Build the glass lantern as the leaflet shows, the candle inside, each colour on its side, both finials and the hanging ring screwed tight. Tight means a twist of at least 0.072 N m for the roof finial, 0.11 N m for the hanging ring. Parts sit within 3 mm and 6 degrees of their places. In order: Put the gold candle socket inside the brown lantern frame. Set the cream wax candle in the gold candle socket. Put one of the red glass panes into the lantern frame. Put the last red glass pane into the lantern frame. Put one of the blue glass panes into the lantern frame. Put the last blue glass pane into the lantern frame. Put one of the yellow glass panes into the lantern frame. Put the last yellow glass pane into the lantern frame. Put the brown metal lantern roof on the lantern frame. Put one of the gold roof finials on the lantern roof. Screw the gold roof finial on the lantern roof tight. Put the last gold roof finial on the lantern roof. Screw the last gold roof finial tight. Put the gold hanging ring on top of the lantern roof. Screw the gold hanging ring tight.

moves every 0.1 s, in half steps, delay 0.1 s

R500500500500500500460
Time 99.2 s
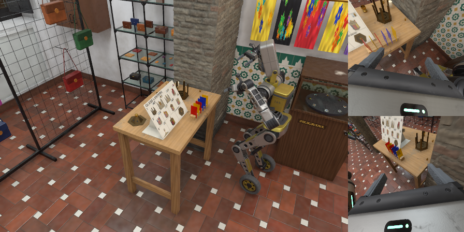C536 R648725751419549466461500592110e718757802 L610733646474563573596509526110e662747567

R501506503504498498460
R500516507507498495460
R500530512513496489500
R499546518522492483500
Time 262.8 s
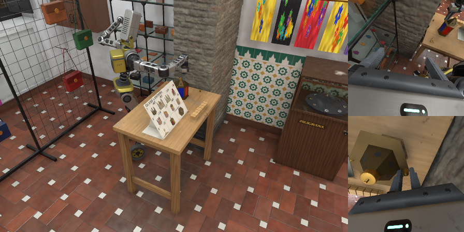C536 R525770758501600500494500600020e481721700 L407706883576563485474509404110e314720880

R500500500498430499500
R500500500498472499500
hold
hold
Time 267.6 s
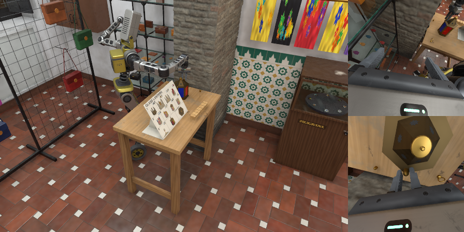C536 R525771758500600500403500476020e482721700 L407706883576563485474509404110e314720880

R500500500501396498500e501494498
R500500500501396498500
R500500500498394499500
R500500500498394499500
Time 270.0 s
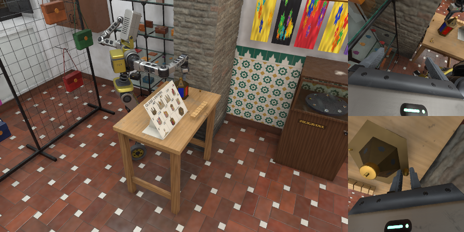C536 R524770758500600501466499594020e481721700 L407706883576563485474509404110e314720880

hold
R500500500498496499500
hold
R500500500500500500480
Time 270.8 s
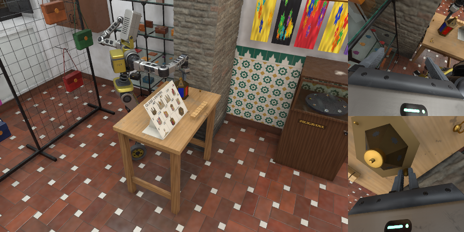C536 R525771758501600500446500584014e481720700 L407706883576563485474509404110e314720880

R500500500502536501500
R500500500502578501500
R500500500502600501500
R500500500502604501500
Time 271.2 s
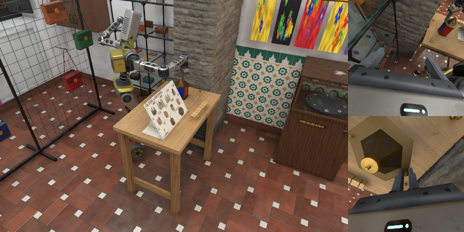C536 R525771758501600500483500599014e481721700 L407706883576563485474509404110e314720880

R500500500500604500500
R500500500500604500500
R500500500502606501500e503494499
R500500500502606501500
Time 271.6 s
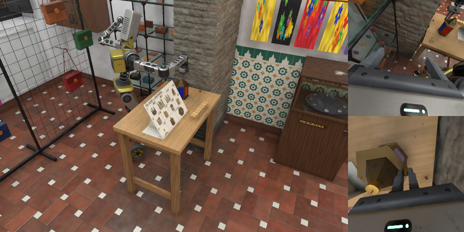C536 R525771758500600500550500587014e482721700 L407706883576563485474509404110e314720880

R500500500500606500500
R500500500500604500500
R500500500500604500500
R500500500500606500500
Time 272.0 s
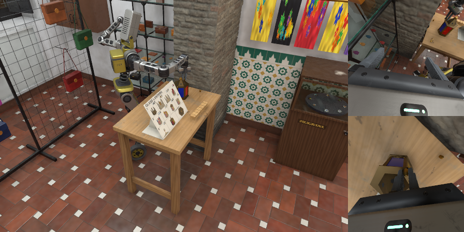C536 R525771758500600500599500514014e482721700 L407706883576563485474509404110e314720880

R500500500500606500500
R500500500502604501500e499496497
R500500500502604501500
R500500500500606500500
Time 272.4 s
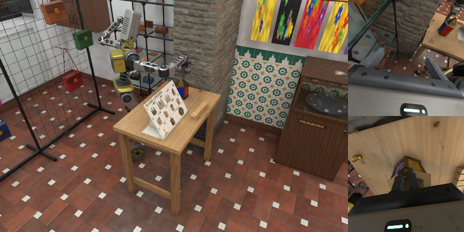C536 R525771758500600500579500439014e482721700 L407706883576563485474509404110e314720880

R500498500500606500500
R500498500500604500500
R500498500500604500500
R500498500500606500500e499496497
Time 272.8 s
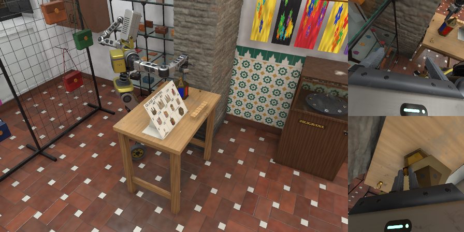C536 R525771758500600500520500402014e482721700 L407706883576563485474509404110e314720880

R500498500500606500500
R500498500500604500500
R500498500503604499500
R500498500503606499500
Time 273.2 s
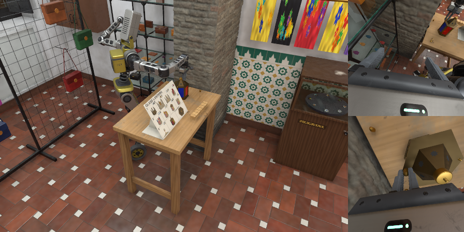C536 R525771758500600500436500423014e481721700 L407706883576563485474509404110e314720880

R500498500500606500500e503494499
R500498500500604500500
R500498500500604500500
R500498500500602500500
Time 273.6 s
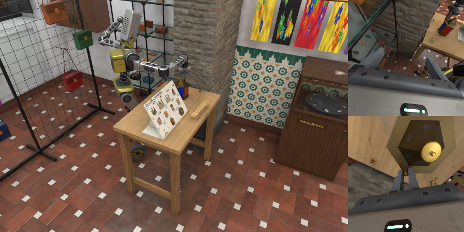C536 R525771758501600500401501483014e481721700 L407706883576563485474509404110e314720880

R500498500500570500500
R500498500500528500500
hold
hold
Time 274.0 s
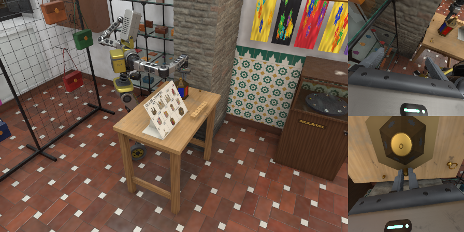C536 R525771758501600500406501534014e481721700 L407706883576563485474509404110e314720880

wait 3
R500496500
hold
hold
R500496500500500500515
R500496500500500500506
hold
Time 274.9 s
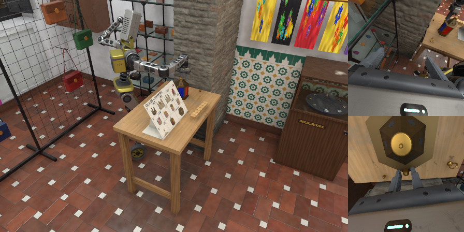C536 R525770758501600500406501534019e481721700 L407706883576563485474509404110e314720880

hold
R500502500500484500500
R500502500500442500500
R500500500500408500500
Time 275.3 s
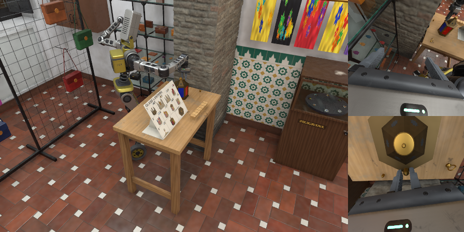C536 R525770758501600500401501514020e481721700 L407706883576563485474509404110e314720880

R500500500500396500500
R500500500500396500500e503494499
R500500500500396500500
R500500500500394500500
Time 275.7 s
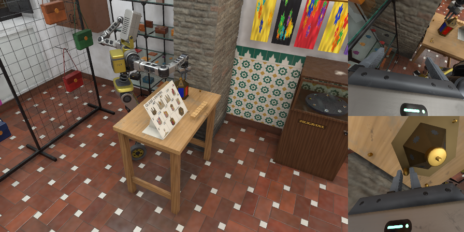C536 R525770758500600501420501440020e481720700 L407706883576563485474509404110e314720880

R498500499498394499500
R500500500498396499500
R500500500500396500500
R500500500500394500500
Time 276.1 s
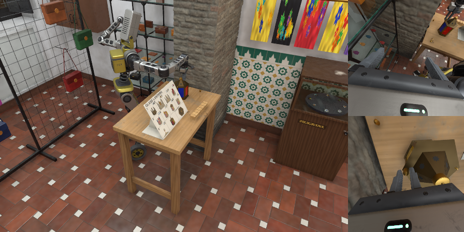C536 R525770758500600500488500401020e482721700 L407706883576563485474509404110e314720880

R500500500500394500500
R500500500500396500500e503494499
R500500500500396500500
R500500500501396498500
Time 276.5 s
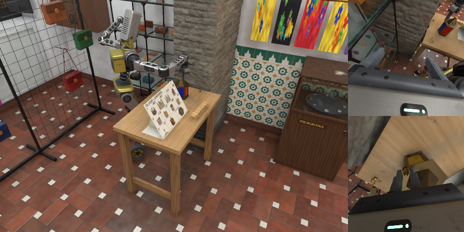C536 R525770758500600500555500417020e482721700 L407706883576563485474509404110e314720880

R500500500500396500500
R500500500498394499500
R500500500500394500500
R500500500500396500500
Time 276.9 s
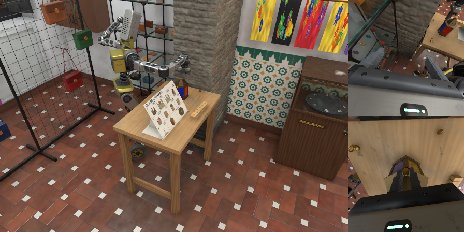C536 R525770758500600500600500492020e481721700 L407706883576563485474509404110e314720880

R500500500500396500500e503494499
R500500500500394500500
R500500500500394500500
R500500500500396500500
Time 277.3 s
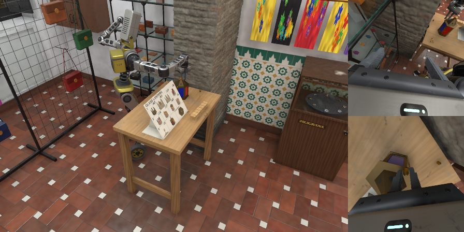C536 R525770758500600500575500566020e481721700 L407706883576563485474509404110e314720880

R500500500500396500500
R500500500498394499500
R500500500498394499500
R500500500500396500500e501496498
